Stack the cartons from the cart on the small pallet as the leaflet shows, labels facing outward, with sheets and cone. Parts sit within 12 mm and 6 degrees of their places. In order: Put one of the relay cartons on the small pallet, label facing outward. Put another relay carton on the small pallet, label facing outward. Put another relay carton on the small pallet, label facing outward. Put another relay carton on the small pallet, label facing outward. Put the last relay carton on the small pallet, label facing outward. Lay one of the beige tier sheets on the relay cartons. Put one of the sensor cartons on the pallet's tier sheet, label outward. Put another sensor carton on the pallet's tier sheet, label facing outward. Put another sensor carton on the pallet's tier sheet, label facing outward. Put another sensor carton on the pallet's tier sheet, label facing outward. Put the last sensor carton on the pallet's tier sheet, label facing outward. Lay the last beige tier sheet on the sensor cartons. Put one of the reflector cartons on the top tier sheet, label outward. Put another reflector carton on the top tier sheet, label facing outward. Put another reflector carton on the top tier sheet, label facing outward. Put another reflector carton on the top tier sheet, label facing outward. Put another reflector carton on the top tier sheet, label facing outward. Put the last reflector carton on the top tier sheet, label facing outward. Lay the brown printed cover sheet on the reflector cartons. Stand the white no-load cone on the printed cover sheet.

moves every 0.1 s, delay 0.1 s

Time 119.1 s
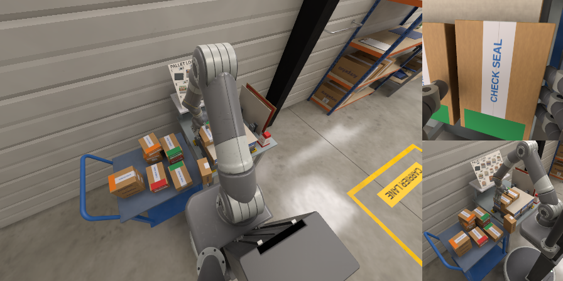C556 R491694404525596513415529457126t500425676i530574678m500574678r470574678e500551338

R505500503i500497500m500498500
Rr500498500
R499499500m500498500
R498499499
hold
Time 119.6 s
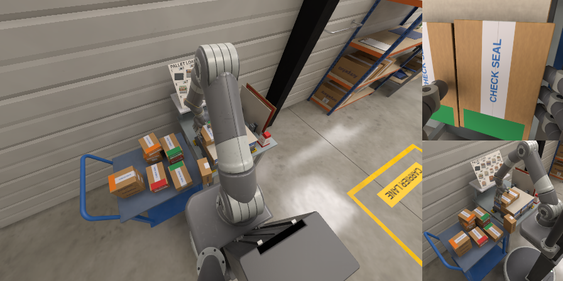C556 R493694405525596513415529457125t500425676i530573678m500573678r470573678e501552339

Rm500500501r500500501
Ri500500501r500501500
Ri500500501
Rt500496500i500505500m500504500r500504500
R500496500t500495500m500505500r500505500
R499490499500501500500t500496500
R497481496500505500500i500502500
R494476493500510500500
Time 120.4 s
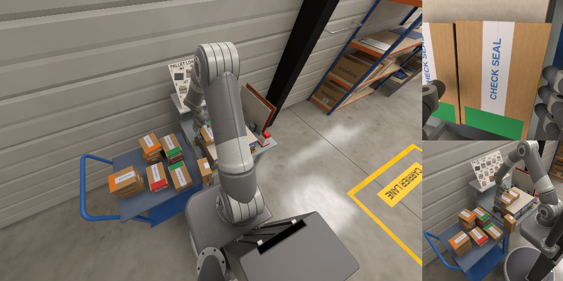C556 R492692404526596513414529457133t500421676i530576678m500577679r470577678e502550337

R490480488500517501500
R487488483499525501500
R483495478499532501500
R480499475499537502500
R480500473500539502500
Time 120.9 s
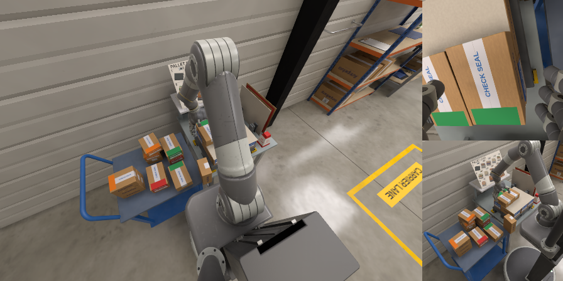C556 R486683397527596503404527493134t500420676i530577678m500577679r470577678e499547332

R481500473500539502500
R480500472500539502500
R480500472500539502500
R481500472500538502500
R481500472501538502500
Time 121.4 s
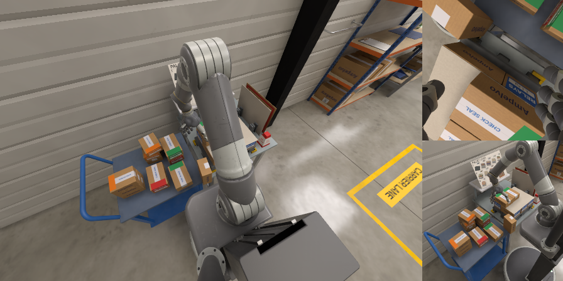C556 R475683381519597486424523561134t500420676i530577678m500577679r470577678e495546329

R481500472501539501500
R481499472501539501500
R480499472501539501500
R481500472502539501500
R481500471502539501500
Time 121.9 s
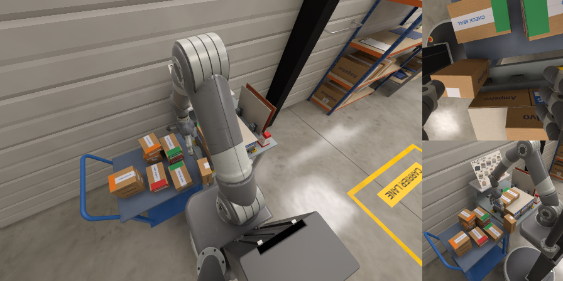C556 R464683366504598480486520597134t500420676i530577678m500577679r470577678e492541322

R481500471501539500500
R481501471501538500500
R481504472502538500500
R481512472502537499500
R482522474501534499500
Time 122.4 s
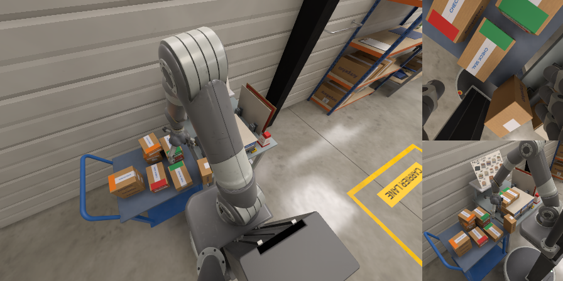C556 R453684350491599486556516581134t500420676i530577678m500577679r470577678e490536310

R485533479501528500500
R489539485501521500500
R494539490500513500500
R497533495500506500500
R499523499
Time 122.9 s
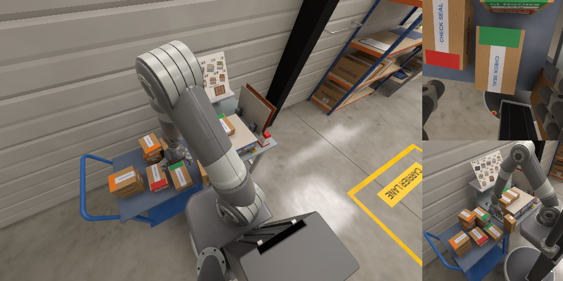C556 R445702340488599493587514546134t500420676i530577678m500577679r470577678e478543313

R500514500501500501500
hold
R501501499
R500500500
hold
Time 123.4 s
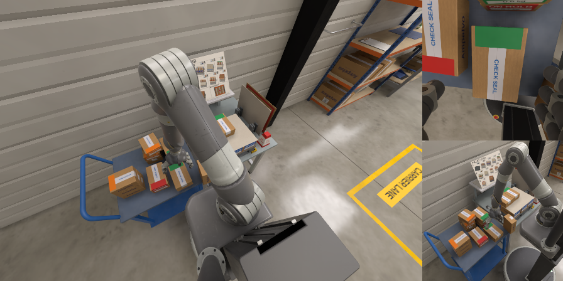C556 R445709339487599494588514545134t500420676i530577678m500577679r470577678e476547318

hold
hold
R500505500
R500512500
R500523500
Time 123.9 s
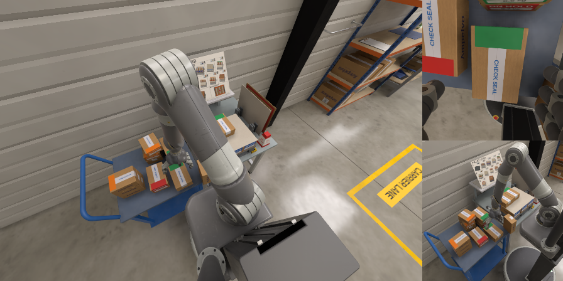C556 R445711340487599494588514545134t500420676i530577678m500577679r470577678e475548320

R500534500
R500544500
R500548500
R500543500
R500535500
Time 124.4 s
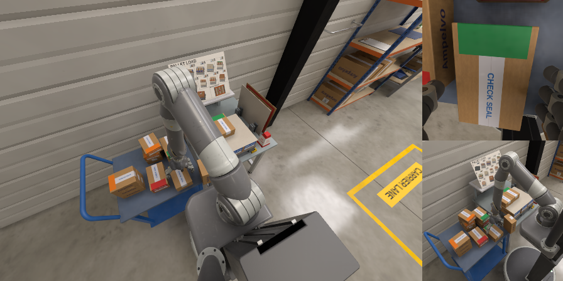C556 R445732339488599493588514545134t500420676i530577678m500577679r470577678e472565336

R500524499
R500514500t500506500i500496500m500497499r500496500
R500505500t500514500i500489500m500490499r500489500
Ri500489500m500489500r500489500
R501500500t500497500i500489500m500488500r500489500
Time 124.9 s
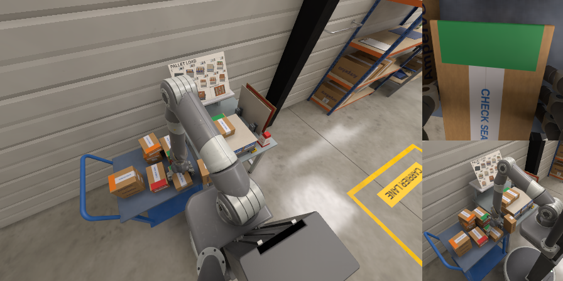C556 R445742339487599493588514545121t500427676i530571678m500571678r470570678e472576345

Ri500489500m500487500r500496500
Rt500500501i500499500m500499500r500499500
Rt500516503i500500501m500499501r500496501
Rt500527502i500496501m500496501r500491501
Rt500526502i500493501m500492501r500489501
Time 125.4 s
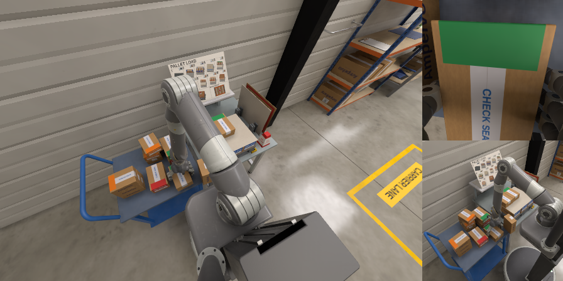C556 R445741339487599494588514545116t500427677i530566678m500566678r470566678e473576345

Rt500524500i500487500m500486500r500484500
Ri500486500m500485500r500483500
R501498500
R501495500
R500492500
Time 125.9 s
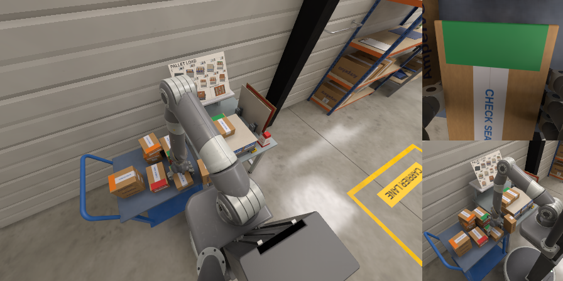C556 R445741339488599494588514545111t500432676i530565678m500566678r470566678e472576344

R500490500
R500488500
R500486501
R500489500
R500493500
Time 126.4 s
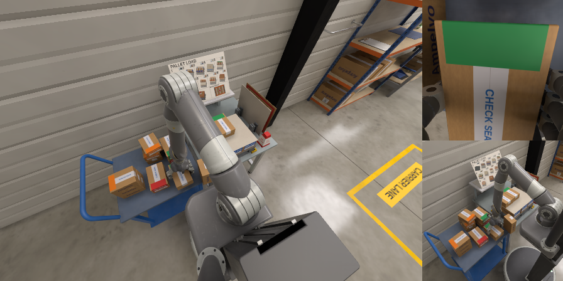C556 R445736340487599494588514545111t500432676i530565678m500566678r470566678e473571342

hold
R500498500
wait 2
R500493500
R500486500
R500476500
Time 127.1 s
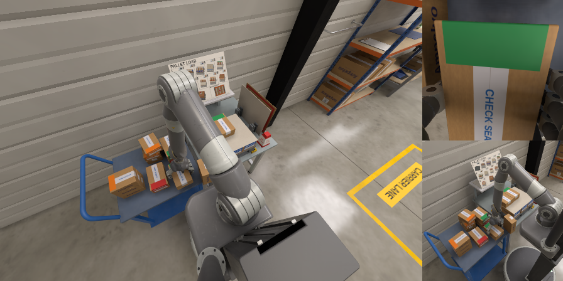C556 R445735339487599494588514545111t500432676i530565678m500566678r470566678e473569340

R501467500
R500456500
R501449500
R502446502
R506445506e517465457
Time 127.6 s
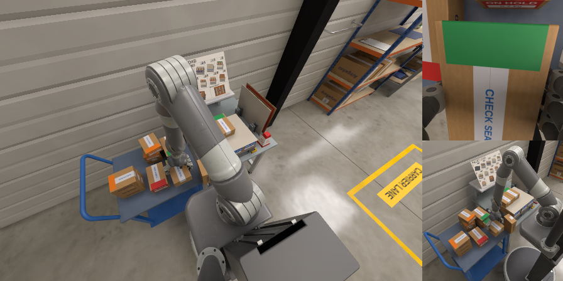C556 R445715339487599494588515545111t500432676i530565678m500566678r470566678e475552324

R515445514
R525447522
R535453531
R543460540
R548472545
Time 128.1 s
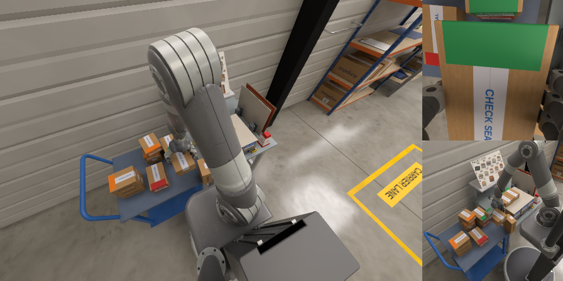C556 R455687349487599494588515545111t500432676i530565678m500566678r470566678e489535306

R550482547
R551491547
R551496546
R551499545
R550499545500501499500
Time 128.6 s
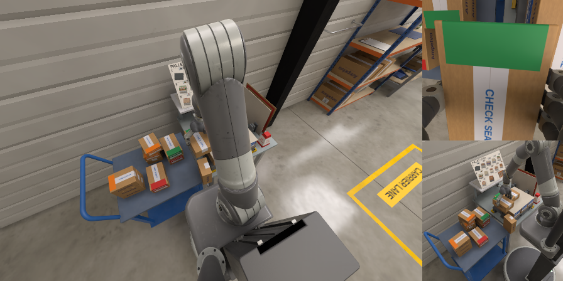C556 R482678373487599493588515545111t500432676i530565678m500566678r470566678e500535314

R550499545
R550498545
R550498545
R550498545
R550498545
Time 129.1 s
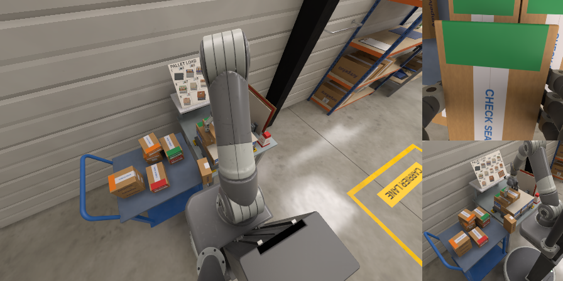C556 R510679398487599493588515545111t500432676i530565678m500566678r470566678e507544331

R550498545
R550498544
R549499544
R546500541
R540502536
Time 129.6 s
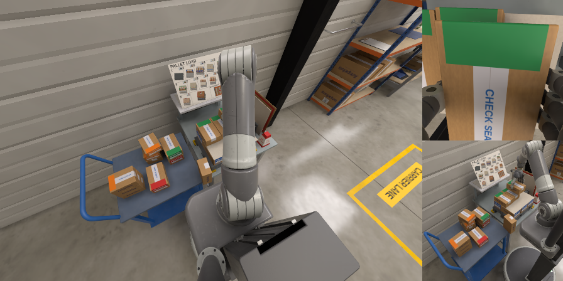C556 R537679422487599492588515545111t500432676i530565678m500566678r470566678e518558348

R531509528
R521518520
R511528511
R503533504
R500532500
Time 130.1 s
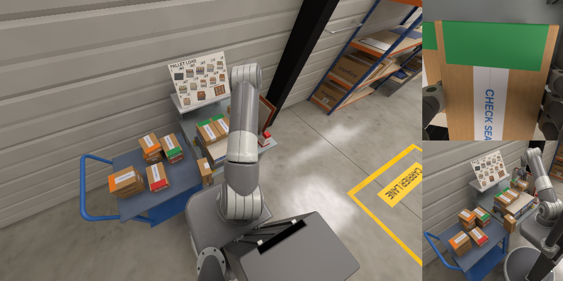C556 R553687436487599492588515545111t500432676i530566678m500566678r470566678e528575359

R498525500
R499516499
R499509499
hold
hold
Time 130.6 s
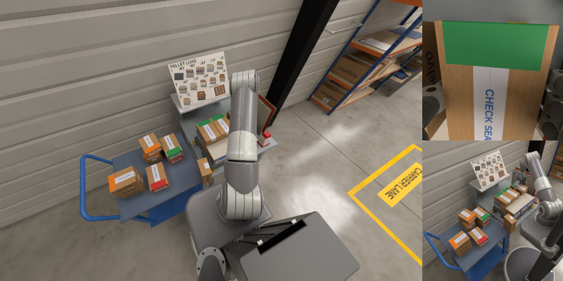C556 R553701436487599493588514545111t500432676i530566678m500566678r470566678e529582362

hold
R500499500
R500501500t500516501i500490501m500489501r500487501
Rt500505500i500497500m500496500r500496500
Rt500499500i500501500m500501500r500501500
Rt500499500i500502500m500502500r500502500
Rt500498500i500503500m500503500r500503500
Rt500497500i500504500m500504500r500504500
Rt500496500i500505500m500505500r500504500
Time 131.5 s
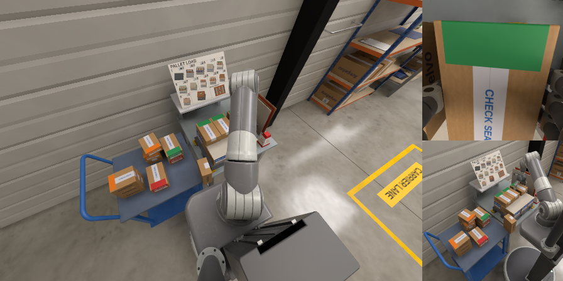C556 R553701436488599494588514545118t500428676i530569678m500569678r470569678e529582362

hold
Ri500502500m500502500
Rt500500501
Rt500501500
R500498500500500501500
R500495500499500502500
R500492500498500504500
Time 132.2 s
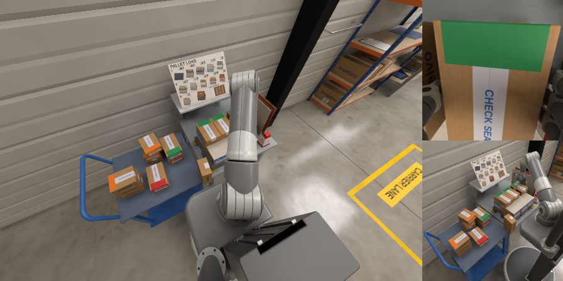C556 R553701436487599493588515545124t500425676i530573678m500573678r470572678e529582362

R500490499497500506500
R501489499496500507500
R500489500497500507500
R498492499498500505500
R496495497498500503500
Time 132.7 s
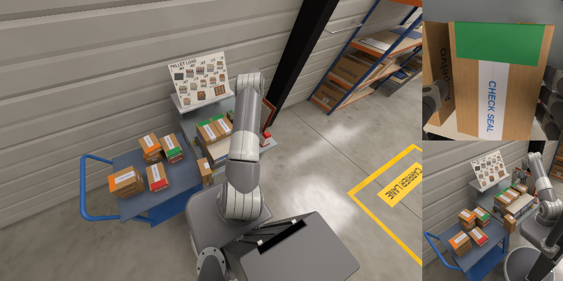C556 R553695436477597488586526544124t500426676i530573678m500573678r470572678e535584362

R492497495m500499500
R489499494
R488499494i500498500
R489499495r500498500
R492499497i500497500m500498500
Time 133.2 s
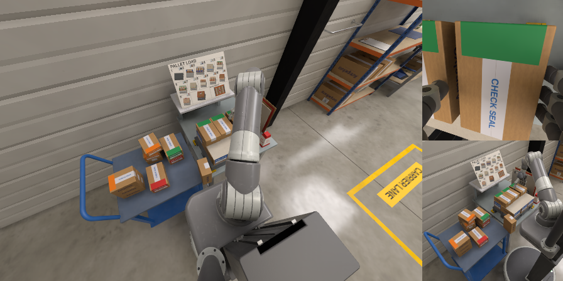C556 R549694433475596487586529543125t500426676i530574678m500574678r470574678e534582361

R495500497
R497500498m500498500
Rm500498501r500498501
R500499500
R502499501i500498501
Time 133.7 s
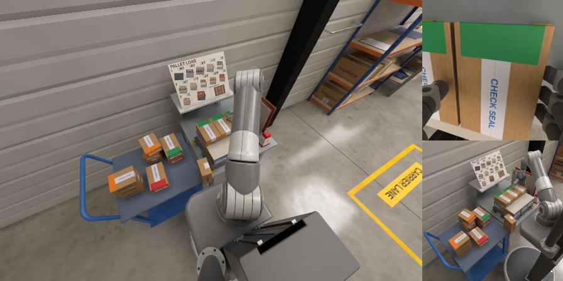C556 R546694432475596487586529543124t500426676i530573678m500573678r470573678e532580361

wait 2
Ri500501500m500500499r500500499
Rm500501500
Rt500495500i500505500m500505500r500505500
R500495500t500492500i500507500m500507500r500508500
R500488499t500493500m500506500
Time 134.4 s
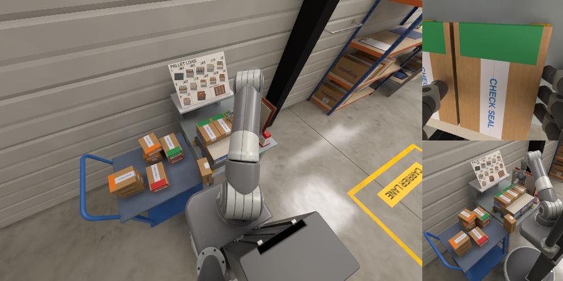C556 R547694433475596487586529543129t500424676i530575678m500575678r470575678e532580361

R499477498r500503500
R497469495499502499500
R492470485498507498500
R486476474496513496500
R478486460493519494500
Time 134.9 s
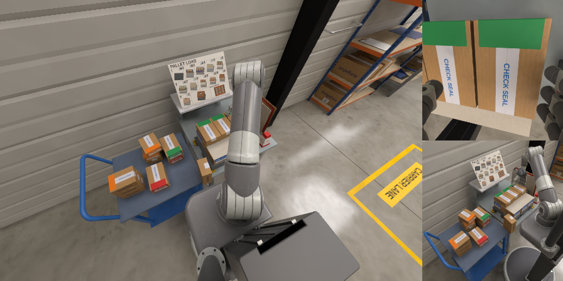C556 R544681428476596487589527536139t500418676i530579678m500580678r470580678e529571356

R472494450490525493500
R469499443487528493500
R469500440486530494500
R469500439486531496500
R469501439485531498500
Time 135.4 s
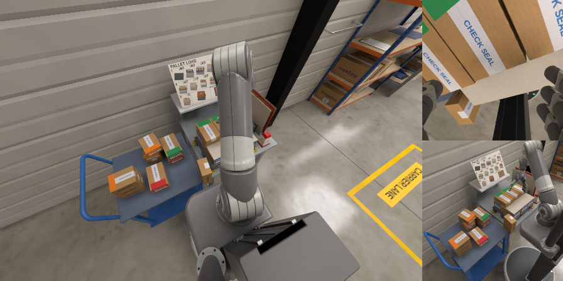C556 R529678399478595479597518483139t500418676i530579678m500580678r470580678e513553343

R469504439484531500500
R469509440484531502500
R469516439485531504500
R470523439486532505500
R473529444487530506500
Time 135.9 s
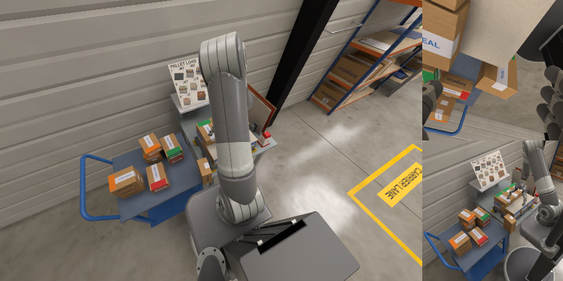C556 R513682369463589472573509432139t500418676i530579678m500580678r470580678e505545333

R476533451489526507500
R483531463492520506500
R489526475495513504500
R495518486498507502500
R498511495
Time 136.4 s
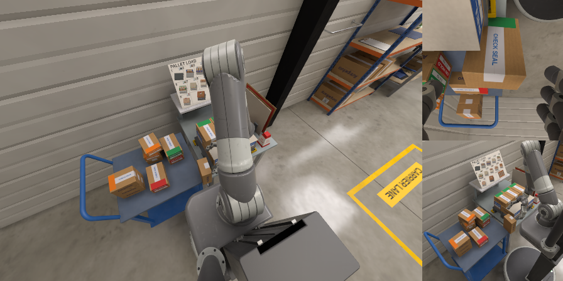C556 R500698345443579478535500406139t500418676i530579678m500580678r470580678e507552340

R500505500
hold
R500500500
hold
hold
R499502500
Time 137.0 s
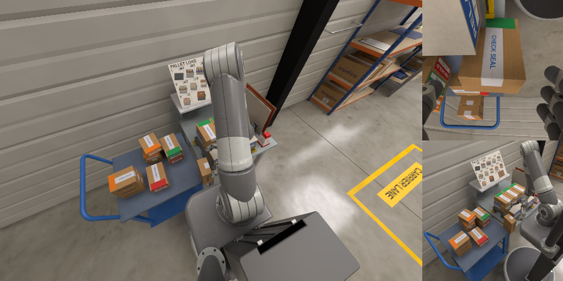C556 R500700344442579479535501406139t500418676i530579678m500580678r470580678e507554343

R497504499t500504500i500497500m500496500r500496500
R494508497t500506501i500499500m500499500r500498500
R491512496t500503500i500498500m500498500r500497500
R488516495t500503501
R486518495500501500500t500507502i500497501m500496501r500497501
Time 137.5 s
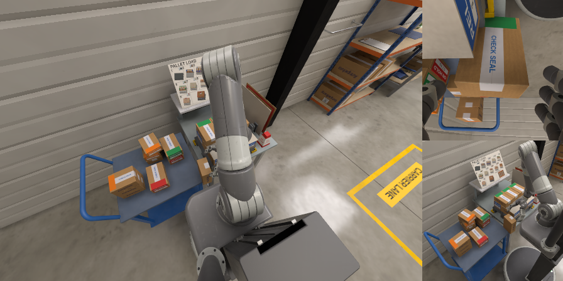C556 R497705343442579479535500406132t500422676i530577678m500577678r470577678e506557345

R486518495t500499500i500499500m500499500r500499500
R488516495t500501500i500499500m500499500r500498500
R490513496t500497498i500501499r500501499
R493511497t500498499
R495507499r500502500
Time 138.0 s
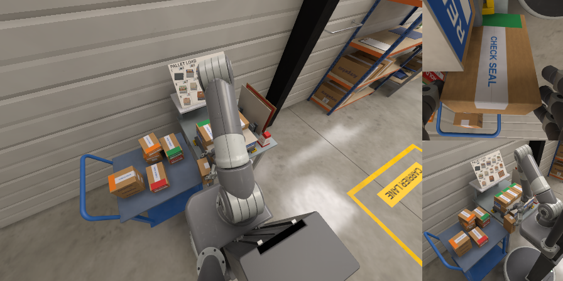C556 R491713341442579479534500406129t500423676i530576678m500576678r470575678e502564350

R497504499t500504500i500496500m500497500r500495500
Rt500512500i500488500m500489499r500487500
Rt500512500i500488500m500489500
Rt500509500i500488500m500489500r500487500
Rt500494500i500499500m500496500r500499500
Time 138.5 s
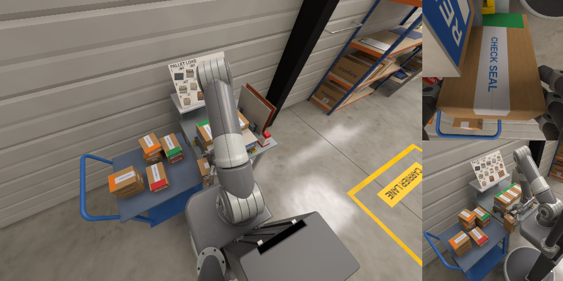C556 R489715340442579479534500406113t500430676i530566678m500566678r470566678e501566351

Rt500503502i500497501r500495501
Rt500514502i500493501m500493501r500492501
Rt500525502i500489501m500490501r500488501
Rt500522501m500489501r500488501
Rt500524500i500485500m500485500r500484500
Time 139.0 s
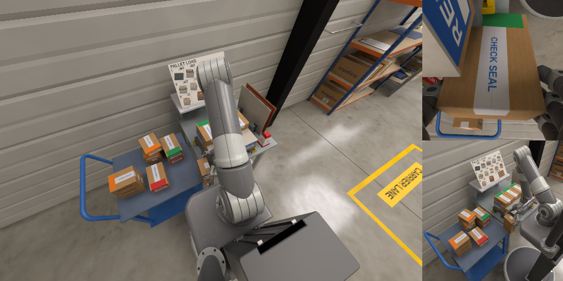C556 R489715340442579479534500406110t500431677i530565678m500565678r470565678e501566351

Rr500483500
R500498499
R500495500
R500492500
R500490500
R500489500
R501487500
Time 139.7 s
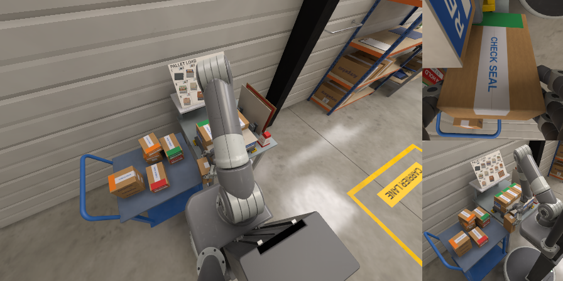C556 R489713340442579479534500406109t500432676i530564678m500564678r470564678e501564349

R501489500
R501493500
R500497500
hold
hold
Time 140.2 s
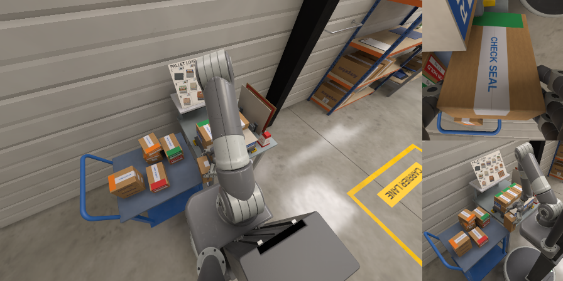C556 R489709340442579479534500406109t500432676i530564678m500564678r470564678e501560346

hold
R501494500
R501487500
R500477500
R500467500
R500457500
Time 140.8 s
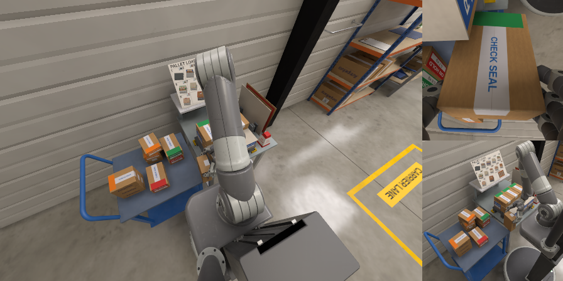C556 R489704340442579480534500406109t500432676i530564678m500564678r470564678e501555342

R501450500
R500446499
R500446500
R500449500499498500500
R500453501499496500500
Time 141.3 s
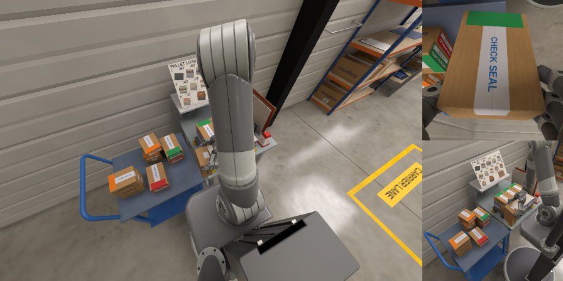C556 R490677340442579480534501406109t500432676i530564678m500564678r470564678e507534316

R500462502500490499500
R501472502501482498500
R503483504502474498500
R505492505502468497500
R506497505503464497500
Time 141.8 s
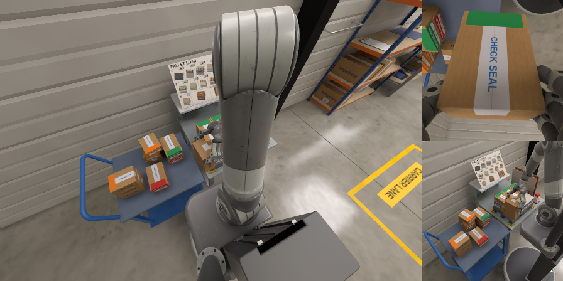C556 R491659341452582468556501417109t500432676i530564678m500564678r470564678e511528300

R507498505504463497500
R509499505505462497500
R509499506505462498500
R508499507505462498500
R508498507505462499500
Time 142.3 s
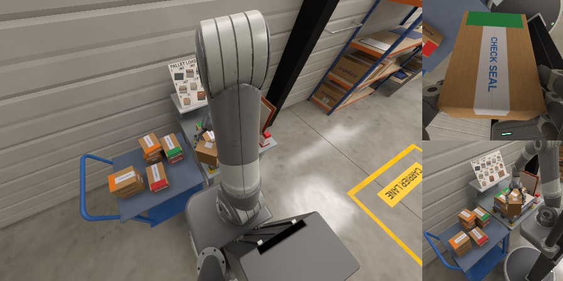C556 R496659343487587452597501474109t500432676i530564678m500564678r470564678e505530305

R508498506506462500500
R508498506506463501500
R508498507505463502500
R508498508505463503500
R508498508505463503500
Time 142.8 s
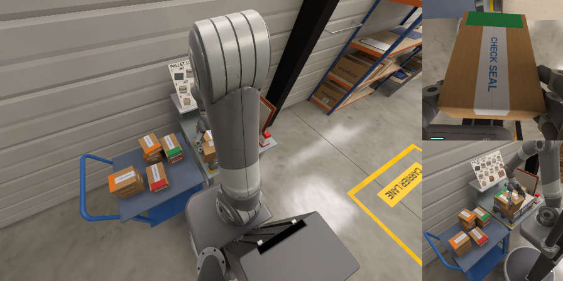C556 R501659347518591464589501545109t500432676i530564678m500564678r470564678e504529301

R508498508505462504500
R507498509504462504500
R508498510503463505500
R508498511502463505500
R508498511502463505500
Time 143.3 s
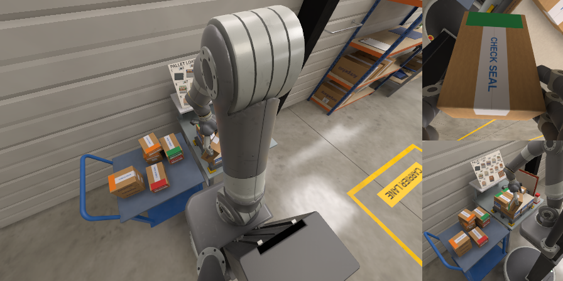C556 R506659352528595488537501593109t500432676i530564678m500564678r470564678e510526292

R507500512501464506500
R507504512500465506500
R506509511500469505500
R505513510500475504500
R503515506499484503500
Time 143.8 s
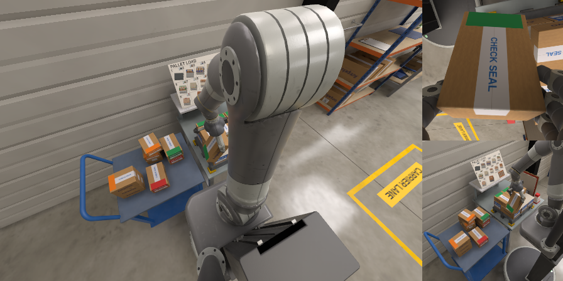C556 R509662359520598506470500596109t500432676i530564678m500564678r470564678e515525287

R502515504499491502500
R501513502500496501500
R500510500
R500505499
R500502499
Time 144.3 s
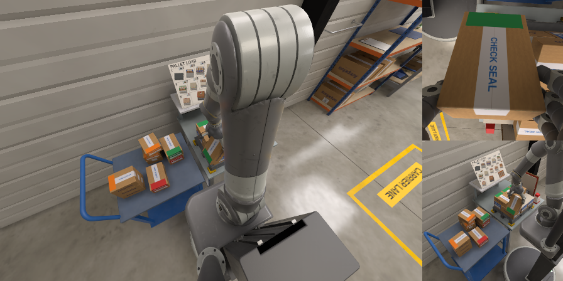C556 R510670361516598508454500589109t500432676i530564678m500564678r470564678e512526294

R500500499
hold
hold
hold
hold
R502499501499500502500
